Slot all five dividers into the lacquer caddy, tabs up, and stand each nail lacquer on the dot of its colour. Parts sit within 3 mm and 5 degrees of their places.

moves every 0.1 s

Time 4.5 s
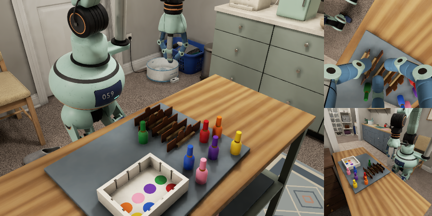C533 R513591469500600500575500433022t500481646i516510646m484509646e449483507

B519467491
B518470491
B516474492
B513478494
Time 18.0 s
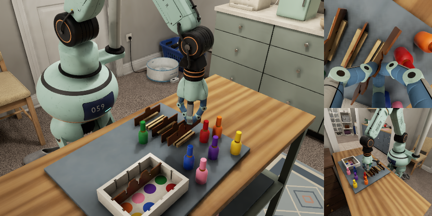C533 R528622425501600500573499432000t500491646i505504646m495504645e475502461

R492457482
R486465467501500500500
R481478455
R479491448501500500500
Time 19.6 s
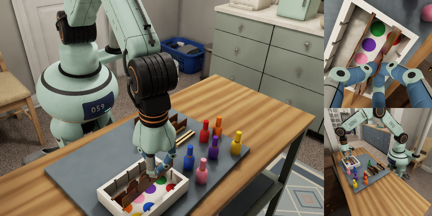C533 R502618366503600504573501431000t500492646i505504646m495504645e464517433

hold
R500502500499501500500
R500504501
R500505501499501499500
R500506500
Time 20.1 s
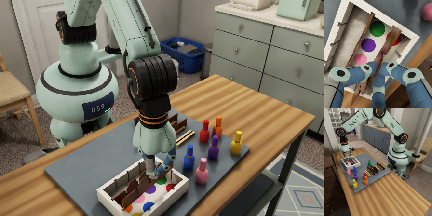C533 R502620366503600503572500430000t500492646i505504646m495504645e464516433

R500505500499500500500
R500505499
R499505499
R499505500
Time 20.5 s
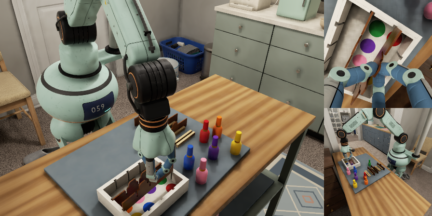C533 R502622366503600502572499430000t500492646i505504646m495504645e465517432

R500505501499500501500
R501505500
R501506500499500501500
R501506501499500501500
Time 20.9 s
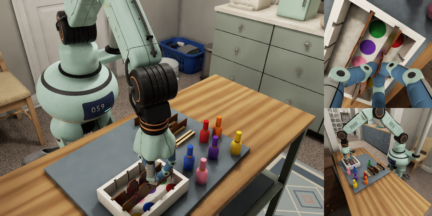C533 R502625366502600501572499430000t500492646i505504646m495504645e465518432

R501505501498500501500
R501505501
R500505501499500501500
R500506500
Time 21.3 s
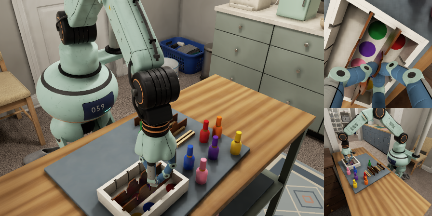C533 R502627366501600499572499430000t500492646i505504646m495504645e466518432

R501506500500500501500t500524484i473483475m528483475
R501506500t500509495i489494493m511493493
R500505500t500499500i501500500m499500500
Rt500497500i503501500m498501500
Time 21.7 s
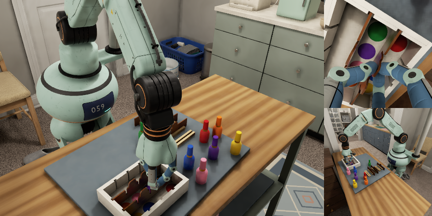C533 R502629366500600499572499430001t500490646i506505646m494505646e467520432

Rt500496500i504502500m496502500
R501500500t500495500i506503500m494503500
Rt500494500
Rt500498500m495502501
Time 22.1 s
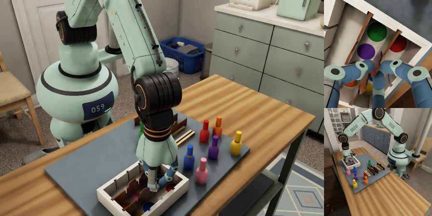C533 R503629366500600499572499430012t500484646i511507646m489507646e467520432

hold
R500499500i501500500
R500491500
R500482503t500497500i504502500m497501500
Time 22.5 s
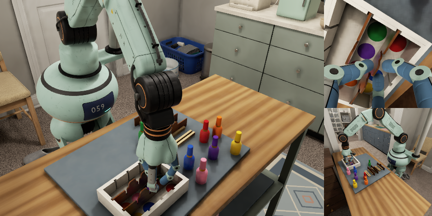C533 R503628366500600499572499430015t500484646i513508646m487508646e467519432

R502475514
R506473528m497501500
R510482543
R512494553
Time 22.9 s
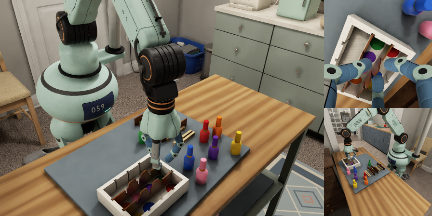C533 R505618378500600498572499430022t500481646i516510646m484509647e466509441

R512499557501499500500
R512500559
R513500559501499500500
R513502559
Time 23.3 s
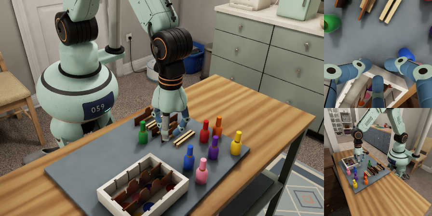C533 R510618400500600499572499431022t500481646i517510646m484509647e466500455

R513509557501499500500
R512516553
R509518541
R506515526
